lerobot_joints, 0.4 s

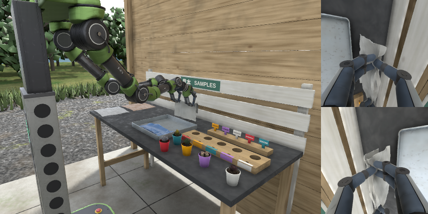R joints -14 36 62 -24 -33 -154, 833 -79 966, 48 0 -88, -88 0 -48, 0, tips 0 -5 141, 12 6 144, -12 7 144. L joints -14 36 63 -24 -33 -155, 832 82 965, 48 0 -88, 88 -1 48, 0, tips 0 6 142, 12 -5 144, -12 -5 144. Torso joints 654. Base. Camera -211 -1118 1320, 57 78 -25, 81 -59 -1
{"right_j1.pos": -13.7, "right_j2.pos": 36.3, "right_j3.pos": 62.3, "right_j4.pos": -23.9, "right_j5.pos": -32.6, "right_j6.pos": -154.3, "right_grip.pos": 0, "right_thumb_x.pos": 0.0, "right_thumb_y.pos": -5.2, "right_thumb_z.pos": 141.5, "right_index_x.pos": 11.5, "right_index_y.pos": 6.2, "right_index_z.pos": 144.3, "right_middle_x.pos": -11.5, "right_middle_y.pos": 6.6, "right_middle_z.pos": 144.4, "left_j1.pos": -13.6, "left_j2.pos": 36.1, "left_j3.pos": 62.5, "left_j4.pos": -24.0, "left_j5.pos": -32.6, "left_j6.pos": -154.8, "left_grip.pos": 0, "left_thumb_x.pos": 0.0, "left_thumb_y.pos": 5.7, "left_thumb_z.pos": 141.6, "left_index_x.pos": 11.5, "left_index_y.pos": -5.3, "left_index_z.pos": 143.8, "left_middle_x.pos": -11.5, "left_middle_y.pos": -5.2, "left_middle_z.pos": 143.7, "t1.pos": 654.3, "forward.pos": 0.0, "left.pos": 0.0, "turn_left.pos": 0.0}

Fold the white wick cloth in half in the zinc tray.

{"right_j1.pos": -13.7, "right_j2.pos": 35.9, "right_j3.pos": 59.9, "right_j4.pos": -26.3, "right_j5.pos": -29.7, "right_j6.pos": -151.7, "right_grip.pos": 0, "right_thumb_x.pos": 0.0, "right_thumb_y.pos": 15.5, "right_thumb_z.pos": 128.9, "right_index_x.pos": 11.5, "right_index_y.pos": -11.2, "right_index_z.pos": 135.1, "right_middle_x.pos": -11.5, "right_middle_y.pos": -11.2, "right_middle_z.pos": 135.3, "left_j1.pos": -13.6, "left_j2.pos": 36.0, "left_j3.pos": 59.7, "left_j4.pos": -26.5, "left_j5.pos": -30.3, "left_j6.pos": -151.4, "left_grip.pos": 0, "left_thumb_x.pos": 0.0, "left_thumb_y.pos": -14.8, "left_thumb_z.pos": 128.7, "left_index_x.pos": 11.5, "left_index_y.pos": 11.0, "left_index_z.pos": 135.5, "left_middle_x.pos": -11.5, "left_middle_y.pos": 11.4, "left_middle_z.pos": 134.8, "t1.pos": 654.3, "forward.pos": 0.0, "left.pos": 0.1, "turn_left.pos": 0.0}
